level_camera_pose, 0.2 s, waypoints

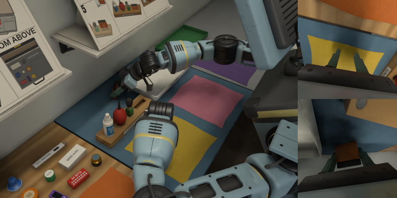R -125 760 913, -70 71 5, -7 0 -100, 64. L 50 763 564, 0 100 1, -82 0 57, 43. Base. Camera 1574, 2 66 75, 100 -3 0
R469690478430571505493500400064 L513691391500600501418500557043 B500500500

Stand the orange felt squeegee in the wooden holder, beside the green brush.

R469688478430571505494501400058 L512691391500600501418499557043 B500499500
